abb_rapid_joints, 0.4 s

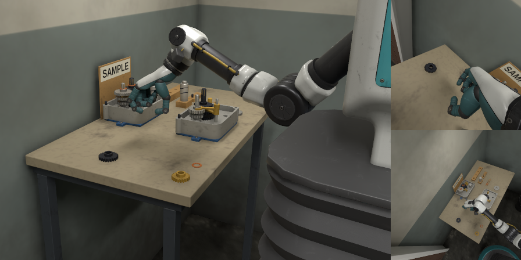R joints 36 13 79 31 -82 -18, 605 -260 885, -5 12 -99, 94 35 0, 18, tips 17 24 106, 17 70 107, 6 44 74, -10 41 66, -21 39 60. Torso joints 359. Base. Camera -8 624 1261, 44 -82 -36, -88 -48 4
MoveAbsJ [36.4,12.7,79.2,30.8,-81.7,-17.9], vmax, fine, tool0;
g_MoveTo 18.0;
Set_thumb [16.6,23.9,106.1];
Set_index [16.8,70.3,107.5];
Set_middle [6.3,43.6,74.0];
Set_ring [-9.9,40.7,65.9];
Set_little [-21.4,38.9,59.8];
Set_torso [358.6];
Set_base [0.0,0.0,0.0];

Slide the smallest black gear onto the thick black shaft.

MoveAbsJ [40.2,0.6,69.3,21.4,-76.5,-21.5], vmax, fine, tool0;
Set_thumb [16.5,23.8,106.0];
Set_index [16.8,70.6,107.6];
Set_middle [6.3,43.6,74.1];
Set_little [-21.2,38.9,60.0];
Set_base [-0.1,0.1,0.0];
